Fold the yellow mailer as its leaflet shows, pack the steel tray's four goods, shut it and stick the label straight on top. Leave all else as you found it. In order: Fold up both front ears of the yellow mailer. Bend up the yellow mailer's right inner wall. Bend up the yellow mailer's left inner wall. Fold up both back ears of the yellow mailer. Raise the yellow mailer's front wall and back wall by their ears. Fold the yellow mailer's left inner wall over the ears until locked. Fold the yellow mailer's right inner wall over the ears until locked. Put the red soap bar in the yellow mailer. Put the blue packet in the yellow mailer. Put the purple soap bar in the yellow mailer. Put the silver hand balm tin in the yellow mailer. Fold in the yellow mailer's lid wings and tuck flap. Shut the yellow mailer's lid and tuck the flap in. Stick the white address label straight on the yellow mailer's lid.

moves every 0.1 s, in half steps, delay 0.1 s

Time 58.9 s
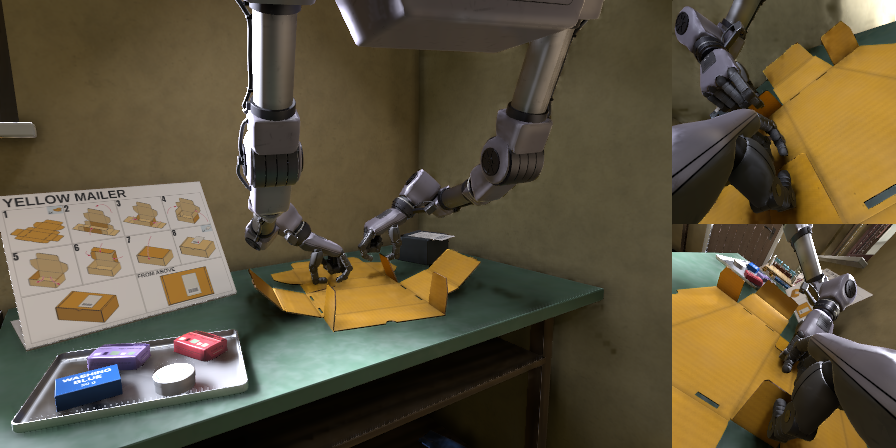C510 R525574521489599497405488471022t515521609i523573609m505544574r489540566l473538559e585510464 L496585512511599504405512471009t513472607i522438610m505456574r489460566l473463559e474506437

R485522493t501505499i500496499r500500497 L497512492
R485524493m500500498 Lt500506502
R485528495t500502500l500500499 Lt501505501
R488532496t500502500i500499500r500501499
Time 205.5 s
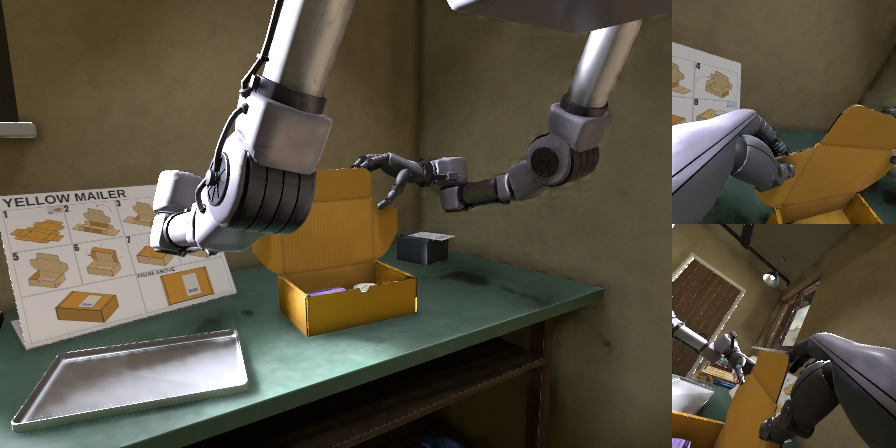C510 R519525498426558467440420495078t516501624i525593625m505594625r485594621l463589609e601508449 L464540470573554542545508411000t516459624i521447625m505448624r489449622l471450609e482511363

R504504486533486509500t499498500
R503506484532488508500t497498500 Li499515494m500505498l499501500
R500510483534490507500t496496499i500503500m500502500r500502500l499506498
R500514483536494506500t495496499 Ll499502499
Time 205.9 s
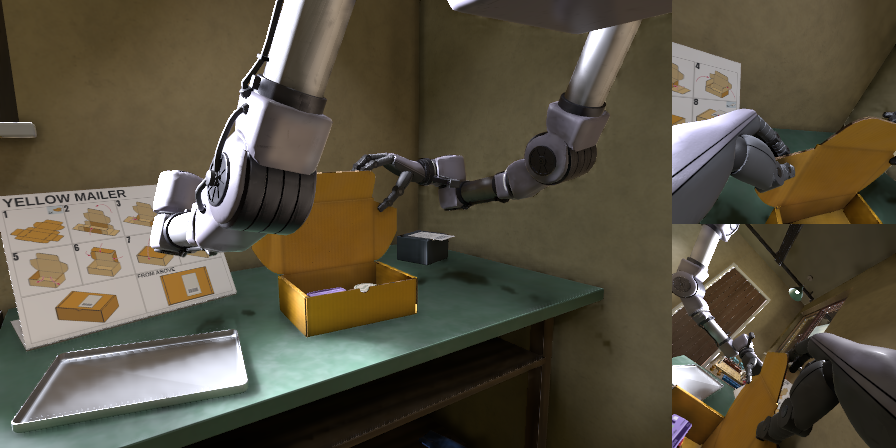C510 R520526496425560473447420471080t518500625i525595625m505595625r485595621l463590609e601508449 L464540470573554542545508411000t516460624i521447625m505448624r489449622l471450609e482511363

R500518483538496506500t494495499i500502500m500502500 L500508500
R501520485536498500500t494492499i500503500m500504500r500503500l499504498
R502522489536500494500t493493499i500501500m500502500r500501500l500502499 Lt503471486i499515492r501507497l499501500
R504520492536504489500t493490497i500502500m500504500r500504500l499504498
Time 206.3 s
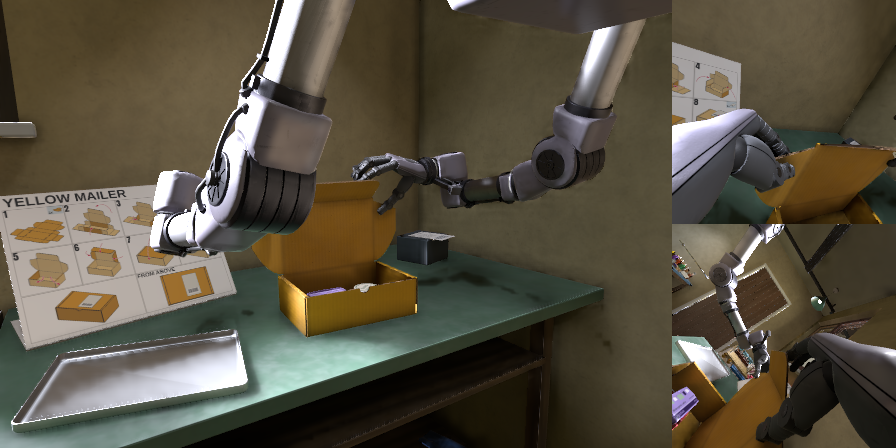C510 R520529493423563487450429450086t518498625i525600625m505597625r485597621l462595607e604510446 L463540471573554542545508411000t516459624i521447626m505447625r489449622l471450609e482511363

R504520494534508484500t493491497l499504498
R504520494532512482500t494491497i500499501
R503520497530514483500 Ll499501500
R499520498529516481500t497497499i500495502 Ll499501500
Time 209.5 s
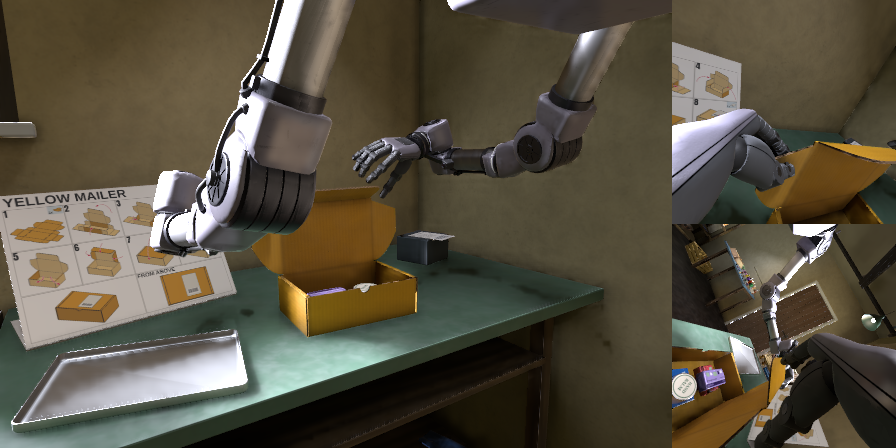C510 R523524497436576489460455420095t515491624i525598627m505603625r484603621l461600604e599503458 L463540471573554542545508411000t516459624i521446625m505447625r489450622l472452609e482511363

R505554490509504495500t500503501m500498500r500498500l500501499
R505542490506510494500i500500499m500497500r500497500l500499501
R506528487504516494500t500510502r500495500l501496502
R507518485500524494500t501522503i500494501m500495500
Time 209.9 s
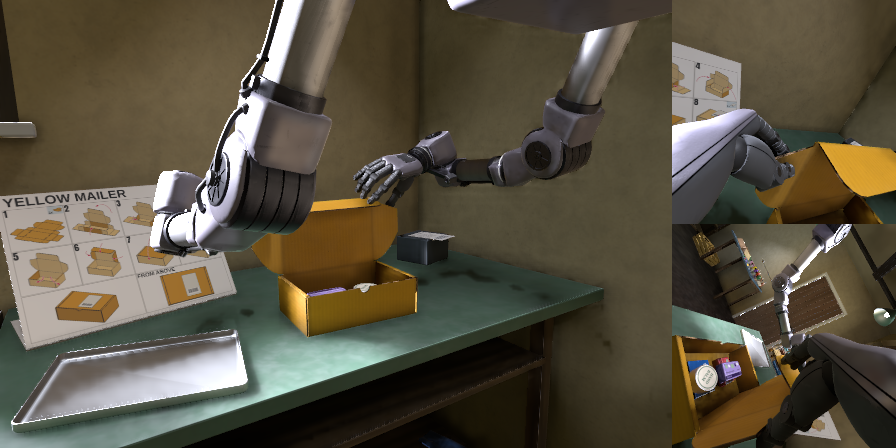C510 R524534496439579496455461420092t514492624i525598627m505601625r484601621l461600604e601506454 L463540471573554542545508411000t515459624i521446625m505447625r489450622l472451609e482511363

R509510484495526498500t502532502i499489502m500493501 Li499516493m500505498
R507506485494526500500t502518502i500493502m500496501
R505502485492524503500t501503499i500496500m500498500r500497500l500498501
R504500486493524505500t502496499
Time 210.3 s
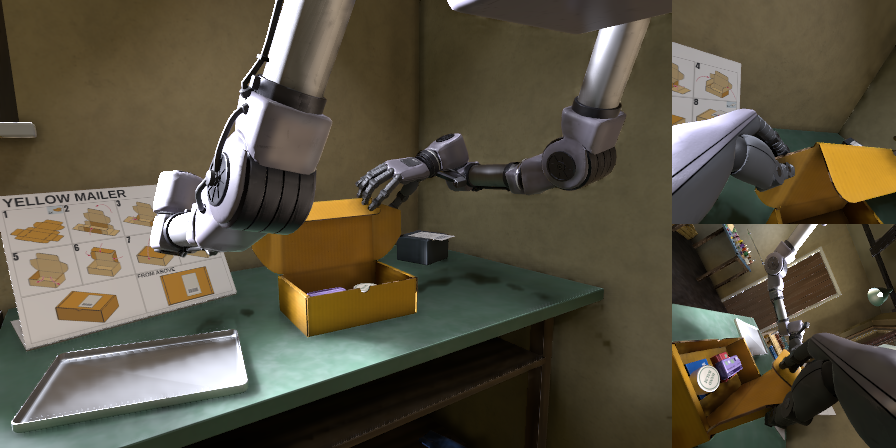C510 R525536493440580505440459431064t513514627i524590628m505595626r485598621l462596606e608510446 L463540471573554542545508411000t515459624i521446625m505447625r489450622l472451609e482511363

R502502487494522506500
R502502487494522508500i500498499m500498500r500497500l501497501
R502502487494520508500t503503500r500497500
R501502485495520510500m500498500r500497500
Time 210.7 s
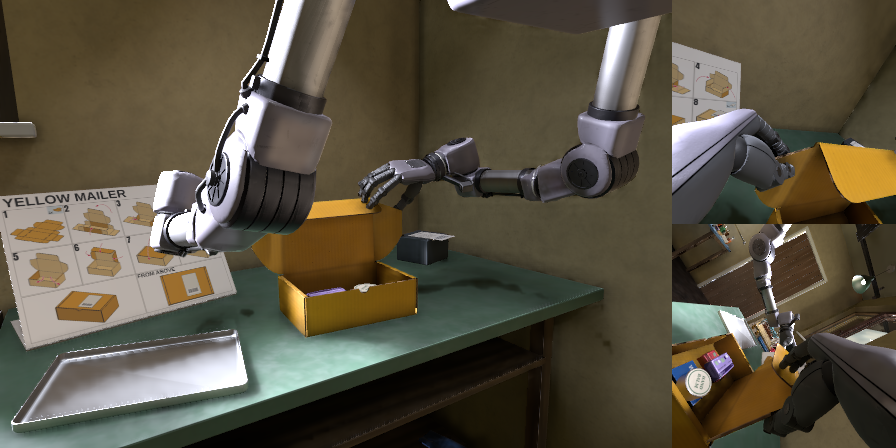C510 R526535491437577511433453443069t513508626i524590627m505594625r485594621l462593608e613513439 L464540471573554542545508411000t515459624i521446625m505447625r489450622l472451609e482511363

R500504487496520512500t503505500i500497500m500498500r500497500l500498501
R498504488494518513500m500498500
R498502488495518515500t503503500i500498500r500498500
R495502487494518519500t502498499i500501499r500498500l500498501
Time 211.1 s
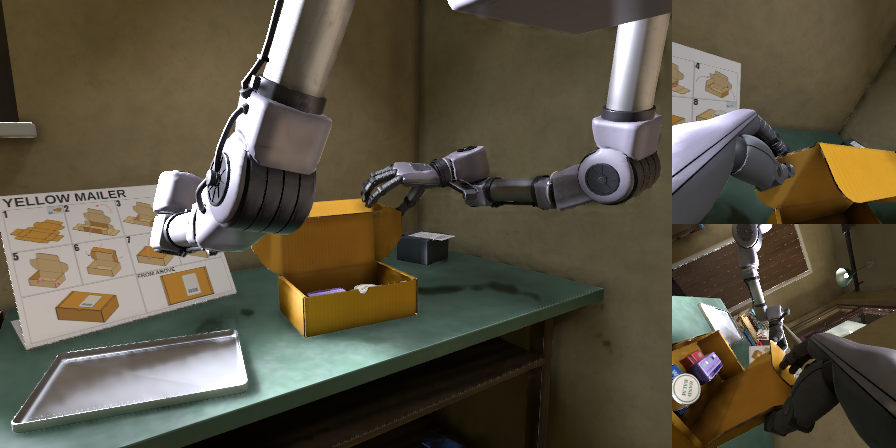C510 R525535489433572517430446454065t513509626i524588627m505591625r485591621l463591609e616515431 L464540471573554542545508411000t515459624i521446625m505447625r489450622l472451609e482511363

R495504487493518522500
R496504489490518527500t503500500r500498500l500498501
R496504489489518529500t503504500i500498500m500498500r500497500l501497500 Lt501480491i499512495m500503498r500505497
R494504489490516531500t503505500i500497500 L501504496498500501500t500493498i500504499m500501500r500502499
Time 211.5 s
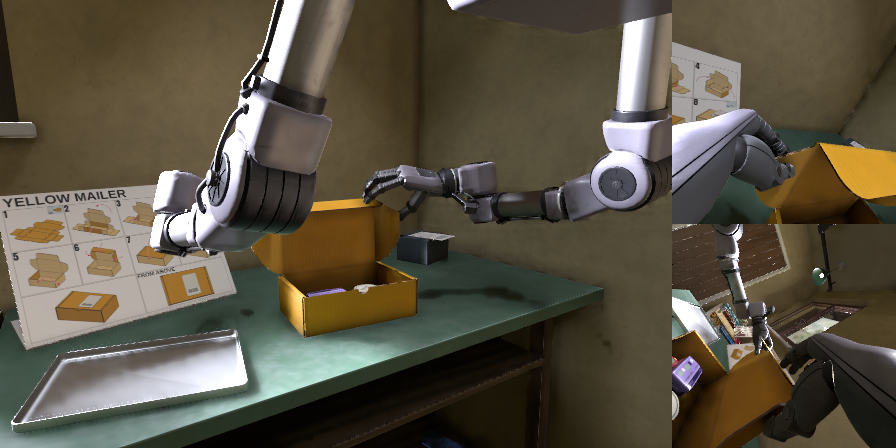C510 R525535488424561523436432466071t513505625i524590626m505591625r485588621l463588609e617516422 L464540471573554542545508411000t515459624i521446625m505447625r489450622l472451609e482511363

R494504489491514533500 L499500496498502501500t500501500i500499500m500499500r500499500l500499500
R494506494492512531500t502505500i500496500m500498500r500498500l500501499 L494494494
R494504496492508526500t502505500i500496500m500497500r500497500l500501499 L486488490i500499500m500499500r500499500l500498500
R493502498495504517500t501505500i500495500m500497500l500501499 L474480486t500500499i500499500m500499500r500499500
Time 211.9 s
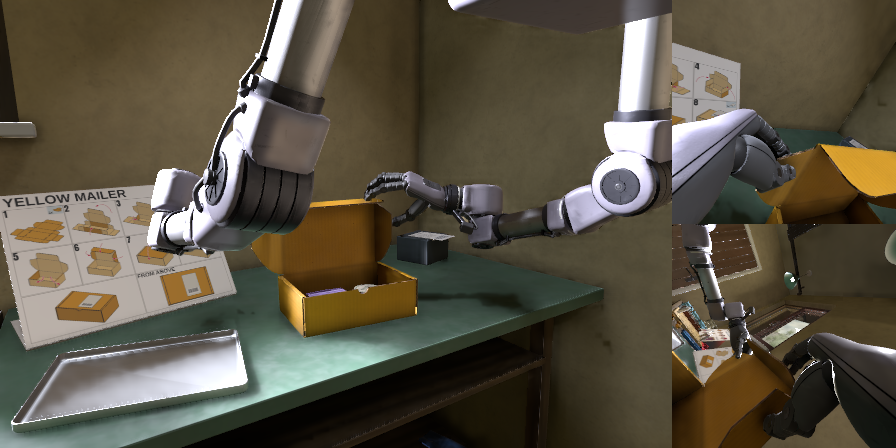C510 R524536486414544527449417476065t514508624i524588626m505589625r486586621l465582611e613517415 L463540470573554541544507411001t515462624i521445626m505446625r489448622l471450609e481511363

R496500499t501505500i500495500m500497500r500497500l500501498 L466474482500502500500t500502500i500497500m500497500r500497500l499497500
Rt501506500i500495500m500497500r500497500l500501498 L464470481501504502500t500507500i501494500m500493500r499492499l499495500
Rl500500498 L467472484502508506500t500502500i500499500m500498500r500495499
Rt501506500i500495500m500498500r500498500l500500499 L477474489505512509500t500504500i500497500m500497500r499494500l498493500
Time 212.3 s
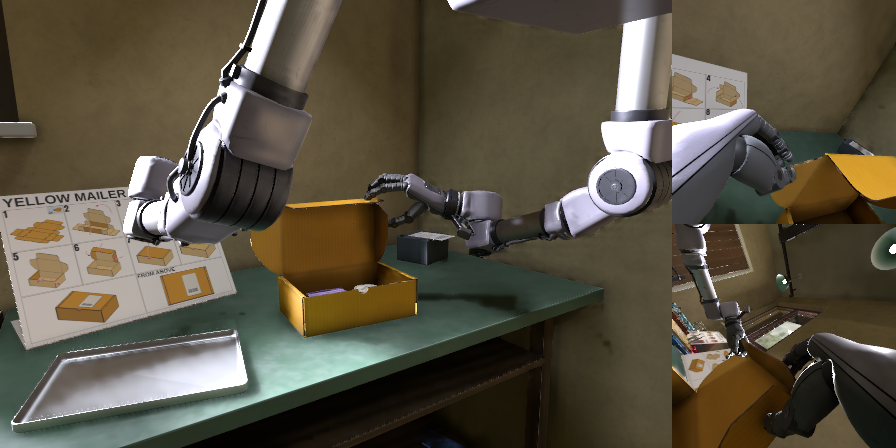C510 R523536486413541527453415478060t514510624i524586626m505585626r486582621l465581610e611518414 L456534466574555539543508410009t515465624i522440626m505441625r488442622l470446609e476509360

Rt501506500i500495500m500498500r500498500l500499500 L487478494507516513500t500505500i500495500m500495500r499494500l498489500
Ri500495500 L495480498508522516500t500509500i501491500m500491500r499491500l498491500
Rt500506500i500495500m500498500r500498500l500498500 L499480503509526520500t500511500i501490500m500489500r499490500l498489500
Ri500495500r500498500 L502480506510528522500t500512500i501489500m500489500r499489500l497488500
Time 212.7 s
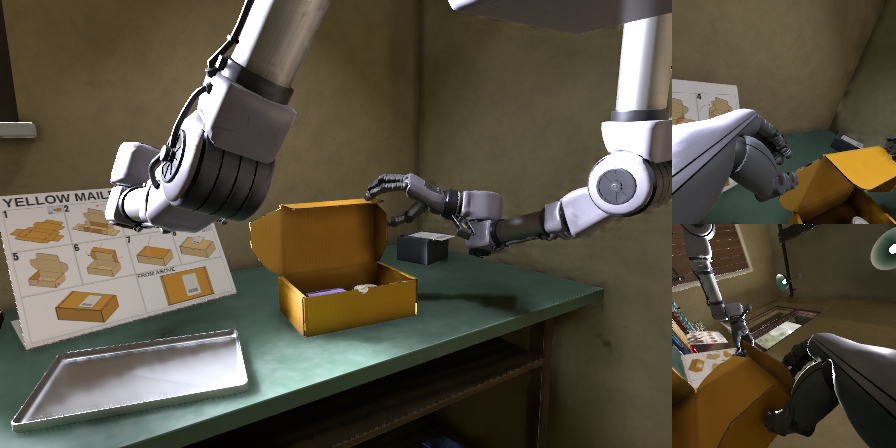C510 R523536486413541527453415478057t514512624i524585626m505583626r486580621l465580609e611518414 L454530465572561532528517406023t515472624i522434626m505434625r488434621l468435609e471507362

Rt500506500i500495500m500498500l500498500 L506482504510528522500t500512500i501489500m500489500r499489500l497488500
Ri500494500r500498500 L508484504510528522500t500511500i501489500m500489500r499489500l497488500
Rt501506499m500498499l500499500 L508484506510530522500t500508500i501492500m500492500r499492500l498492500
Rt501506499r500498500l500498500 L506482506511530524500m500495500
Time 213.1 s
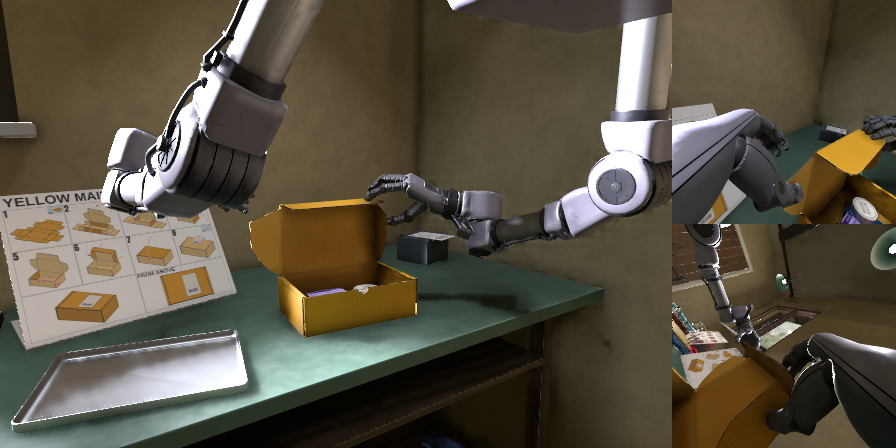C510 R523535486413541527453414478053t513514625i524583626m505581626r486578621l465578609e611518414 L455526465567570523505527404050t515486624i523420626m505420625r486420622l465420610e468504367

Rt501506499i500495499m500498499r500498500 L506484506511528524500
Ri500494499m500498500l500498500 L510486503512528521500
Rt501505500r500498500 L510486505514528521500
Rt501506500i500495500l500498500 L510488505513528519500
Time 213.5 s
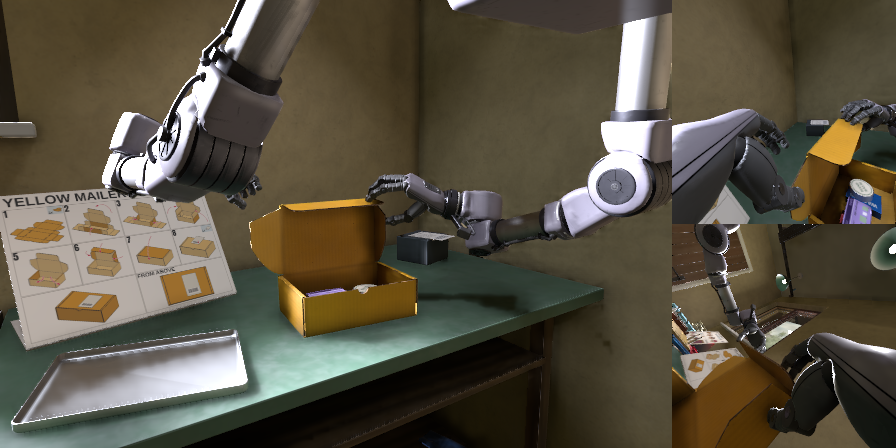C510 R523535486413541527453414478048t513516624i524580625m505578625r487576621l466576609e611518414 L456523466559579516479534408056t515489624i524418626m505417625r486417622l464417610e466501373

Ri500495500m500499500r500498500 L510488505515528518500t500501500i500499500m500499500r500499500l500499500
Ri500495500m500498500l500498500 L512490504519528517500t500505500i500495500m500496500r500496500l499496500
Rt501506499i500495500r500498500 L514494504522526515500t500508500i501492500m500492500r499492500l498493499
Ri500495500m500498500l500498500 L513498502524526513500t500510500i501490500m500490500r499490500l498492498
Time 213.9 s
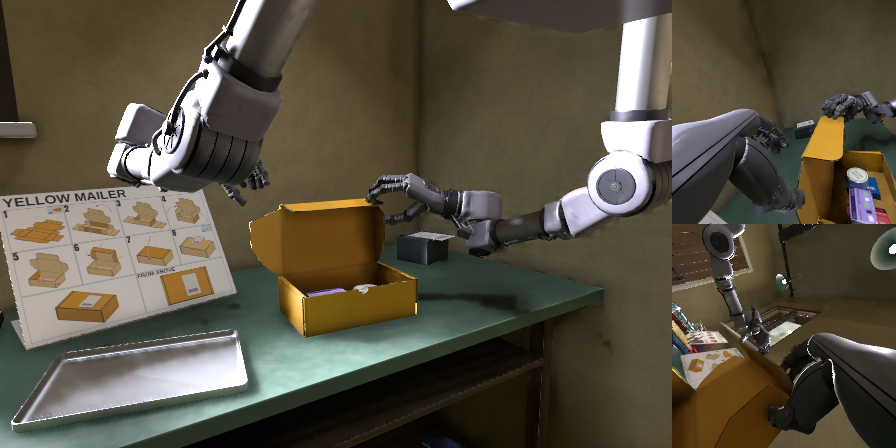C510 R523535486413541527453414478045t513518624i523579625m505577625r487574621l466574609e611518414 L459521467551585515456541420062t515491624i524415626m505415625r486415622l464414610e466499379

L513498502523526511500t500511500i501490500m500489500r499489500l498491497
L514498504525524510500t500511500i501490500m500489500r499490500l498491496
Rt501505499i500495499m500499500r500499500l500499500 L514500504527524510500t500510500m500491500r499491500l498493497
L513500502527524510500i501495500
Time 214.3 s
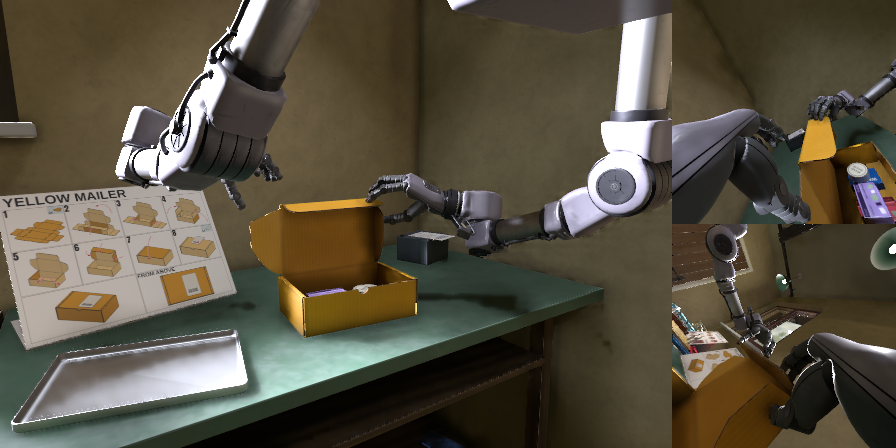C510 R523535486413541527453414478041t513520624i523578626m505575625r487573621l467573609e611518414 L462521468547585522439550438089t515505624i525401626m505401625r485401622l462404606e467498382

Rt500505500i500495500m500499500r500499500l500499500 L511500502525526510500
Rr500499500 L511500502525526510500
Rm500499500l500499500 L511500502527524510500
Rt501505499i500495499m500498500r500498500l500498500 L513502502527524510500
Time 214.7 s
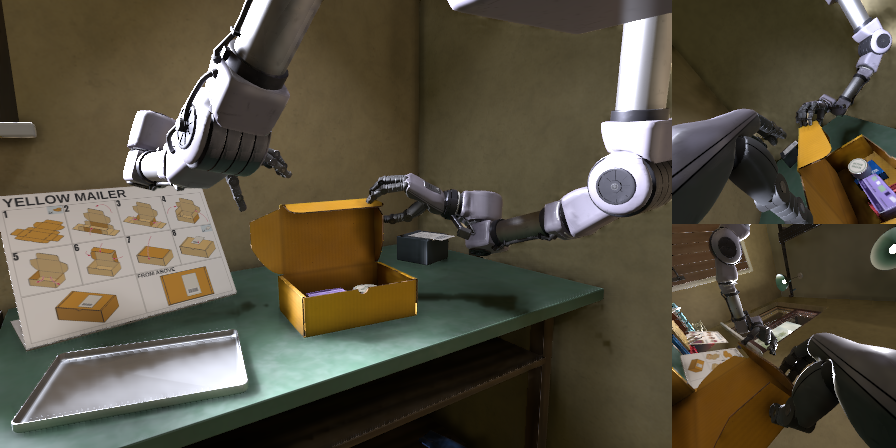C510 R523535486413541527453414478039t512522624i523577626m505574625r487571621l467572609e611518414 L464521469546584530426555461096t515509624i526398625m505397625r484397622l461400604e467497385

Ri500494499 L514502504525526510500
Ri500496499 L514500504525526510500
Rt503505500i500496500l500499500 L511500502524524508500
L511500502527524510500
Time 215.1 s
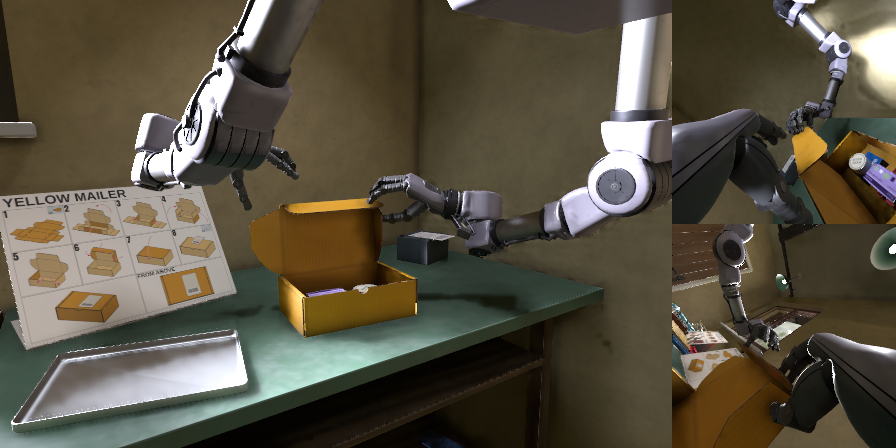C510 R523535486413541527453414478036t513523623i523576625m505573625r487570621l467570609e611518414 L467521470546580538417554487096t515509624i526398625m505397625r484397622l461400604e468496389

Rt503504500r500499500 L511502502527524510500
Rt502502500i500497499 L511502502522522507500
Rt501500500i500498499 L510500503517518507500
Rt501499500 L505500502510510505500
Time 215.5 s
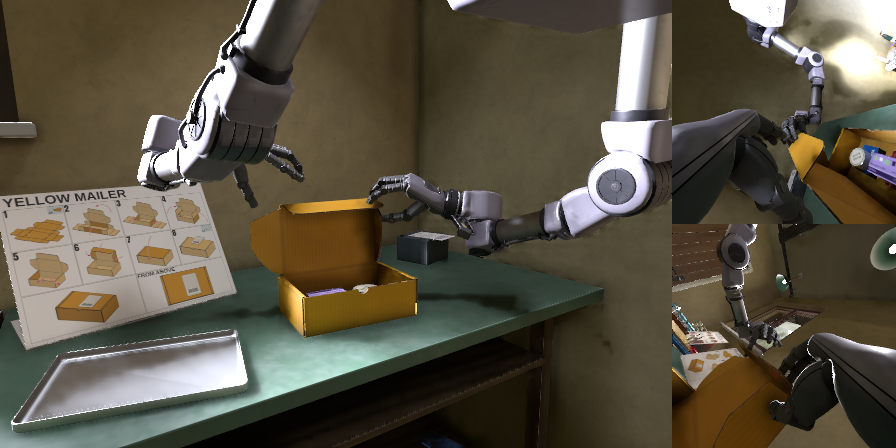C510 R523535486413541527453414478034t514524624i523575625m505573625r487569621l467570609e611518414 L470521471549576544414549511096t515509624i526398625m505397625r484397622l461400604e469494392

Ri500499500 L502500499
Rt501499500m500501500
hold
Rt501499500
